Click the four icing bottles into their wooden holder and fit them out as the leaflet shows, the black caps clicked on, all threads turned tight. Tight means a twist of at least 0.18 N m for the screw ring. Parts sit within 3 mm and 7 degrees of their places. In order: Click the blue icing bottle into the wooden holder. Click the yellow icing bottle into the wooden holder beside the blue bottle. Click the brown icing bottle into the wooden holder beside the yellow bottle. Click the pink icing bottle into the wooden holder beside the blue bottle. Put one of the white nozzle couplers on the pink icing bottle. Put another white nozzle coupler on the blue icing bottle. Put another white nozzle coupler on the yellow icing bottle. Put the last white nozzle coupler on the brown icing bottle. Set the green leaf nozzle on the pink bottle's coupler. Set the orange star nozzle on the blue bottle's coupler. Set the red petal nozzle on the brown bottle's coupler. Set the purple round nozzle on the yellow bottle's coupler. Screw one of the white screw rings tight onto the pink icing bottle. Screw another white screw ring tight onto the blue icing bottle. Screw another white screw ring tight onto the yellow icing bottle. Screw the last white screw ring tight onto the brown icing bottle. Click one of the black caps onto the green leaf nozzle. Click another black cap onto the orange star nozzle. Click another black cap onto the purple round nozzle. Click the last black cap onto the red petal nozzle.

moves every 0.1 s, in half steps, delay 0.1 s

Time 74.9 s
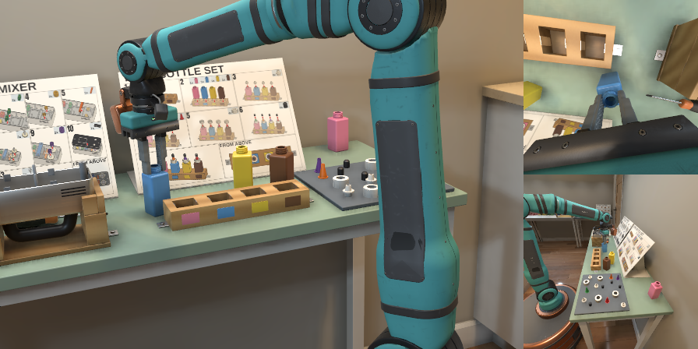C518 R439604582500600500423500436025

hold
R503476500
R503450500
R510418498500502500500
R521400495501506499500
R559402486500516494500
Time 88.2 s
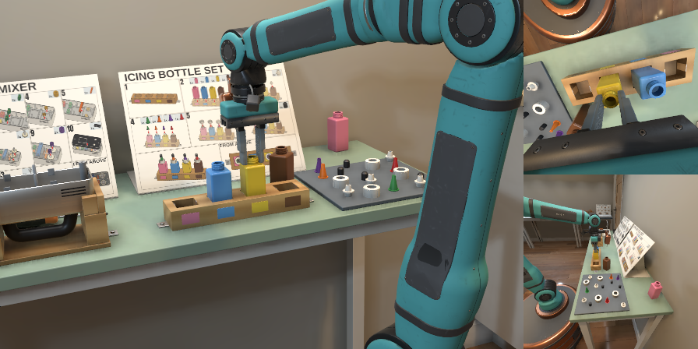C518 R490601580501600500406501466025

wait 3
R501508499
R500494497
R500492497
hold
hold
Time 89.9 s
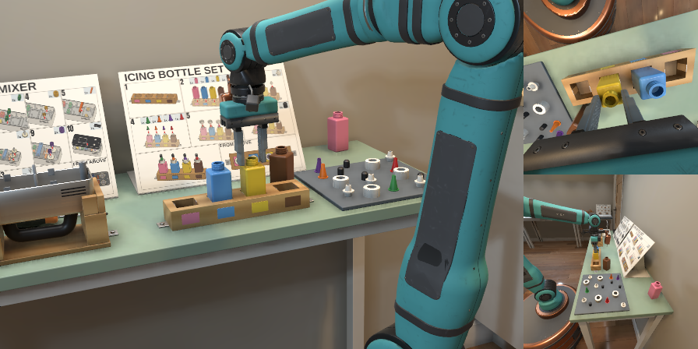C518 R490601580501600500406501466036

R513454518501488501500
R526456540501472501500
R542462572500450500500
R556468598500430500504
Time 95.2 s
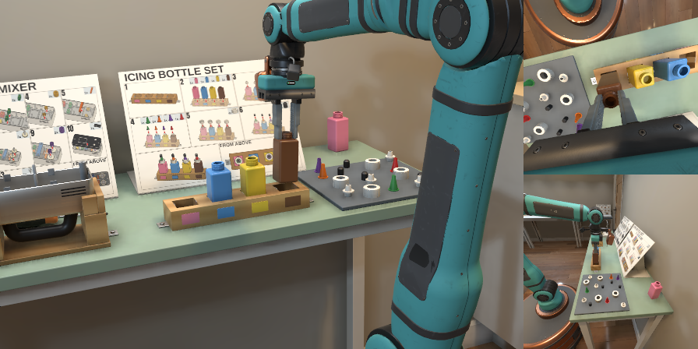C518 R508591589496599491407493465025

hold
R501502499499502499500
R501508499
R501510499500502497500
R501510499
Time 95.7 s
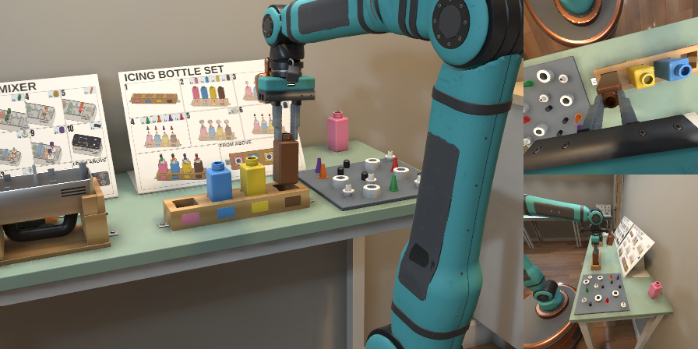C518 R508592589496599490406493466025

R501508501
R503506503
R501506501503500500500
R500506497504500498500
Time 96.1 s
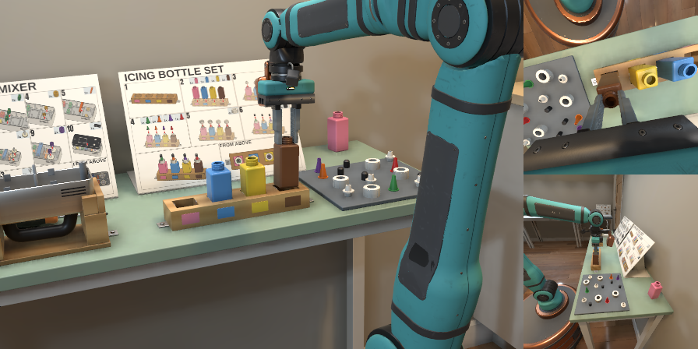C518 R509593589497600491406494466025

R498512490510500495500
R495514487513500495500
R497512489511500497500
R498506493507500498500
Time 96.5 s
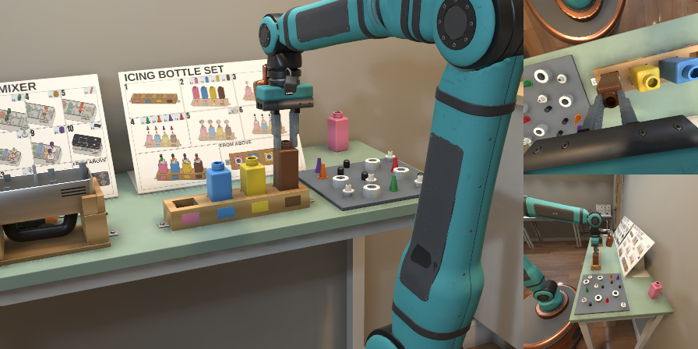C518 R508596588499600496406498466025

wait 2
R501496499
hold
R501504496501500499500
R500522494506500497500
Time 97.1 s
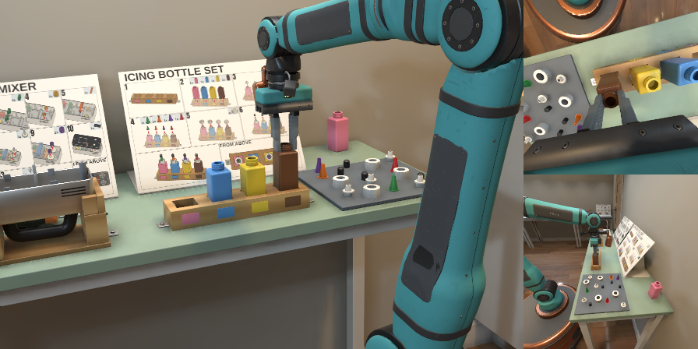C518 R508596587499600497406499466025

R498534493
R498540493
R500534494503500500500
R500526497
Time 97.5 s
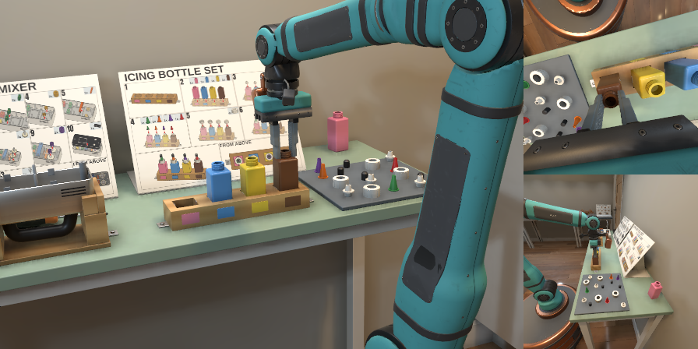C518 R508601587501600500406501466025

R500524497
hold
hold
hold
R500508497
R500496497
R500492497
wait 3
R500494497499500499511
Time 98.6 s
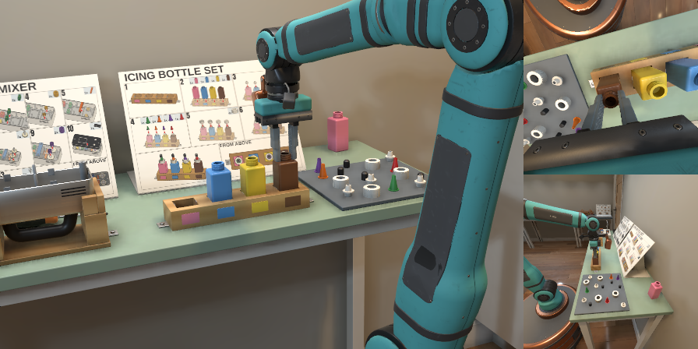C518 R508601587500600500406500466025

hold
hold
R501498499
hold
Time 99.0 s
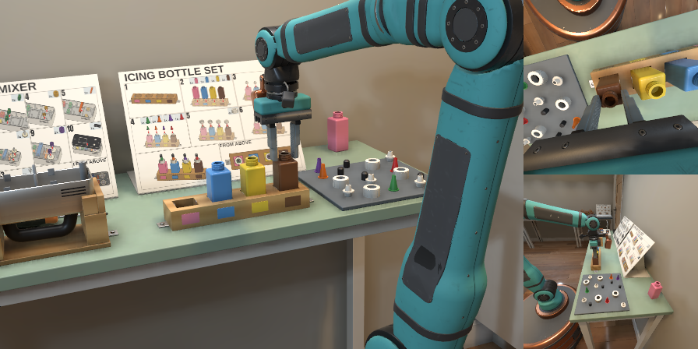C518 R507601587501600500406501466036

hold
R501480499
R504464504501500501500
R512452525506500503500
R526454554510498504500
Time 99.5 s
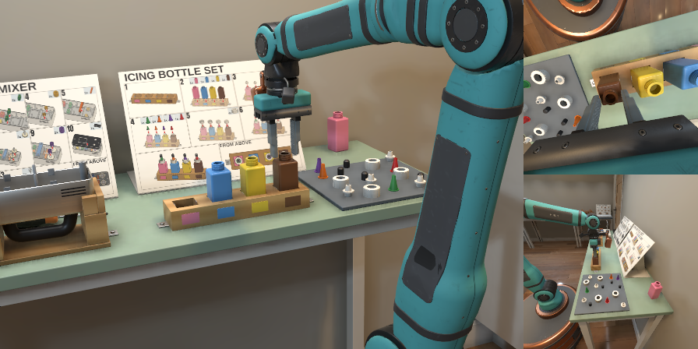C518 R508598587501600500406501466036

R542462593517496505500
R556468625523494508500
R565474648529494510500
R570476657530494512500
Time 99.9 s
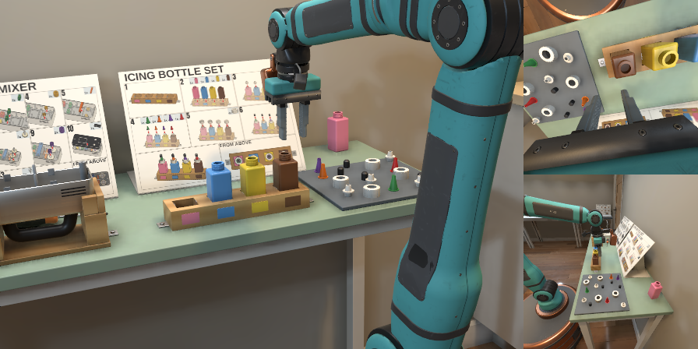C518 R514592602497600509407500464036

R570480660532494513500
R571480661532492513504
R571484661532492513500
R571484661534492513500
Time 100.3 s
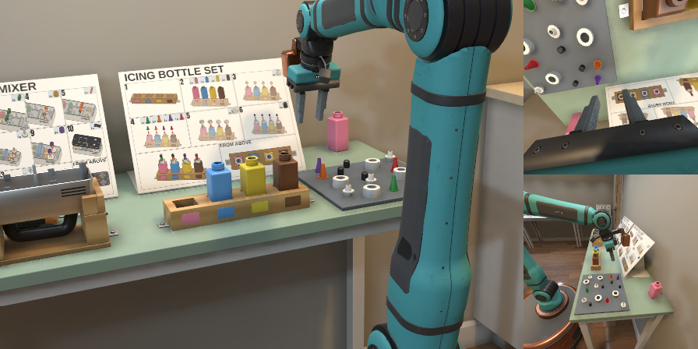C518 R525589627489596524408500460040

R568488662533494514500
R568490662533494514500
R568492662533494514500
R568496662532494513500
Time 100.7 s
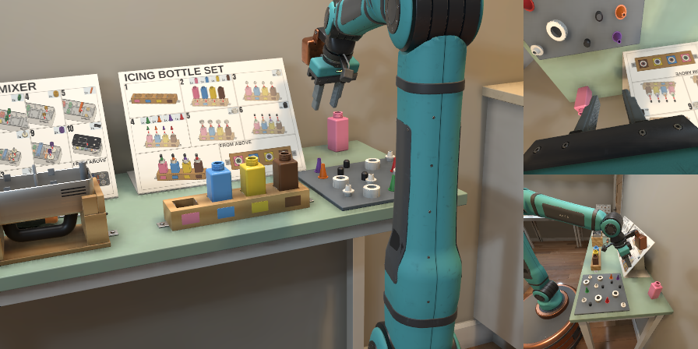C518 R536587653481590539410499457040

R564500658532494513500
R558506649529494513500
R547514626525494512500
R533520596519496509500
